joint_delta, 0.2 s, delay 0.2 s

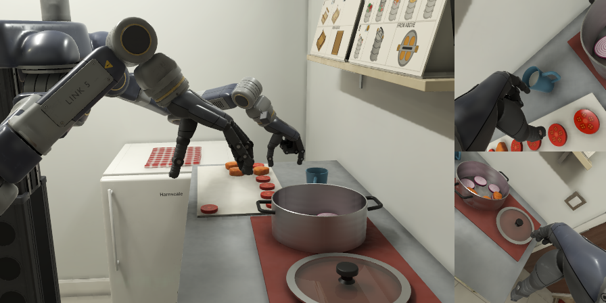R joints 94 76 -53 124 88 -92 14, 358 -333 272, 0 0 -100, 99 17 0, 96, tips 15 -12 123, 21 106 124, 4 106 125, -13 107 122, -28 104 102. L joints 40 66 -76 92 32 -86 47, 577 207 123, -2 15 -99, -99 -11 0, 47, tips 15 -4 124, 15 -90 125, 6 -44 74, -10 -40 66, -21 -39 59. Torso joints 655. Base. Camera 358 -1072 490, 4 97 -25, 100 -5 -2

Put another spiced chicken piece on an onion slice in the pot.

R499502501499501500501500t500500500 L646489450525491556399501t500501500i500500500m500500500r500501500l500500500 T499 B500500500
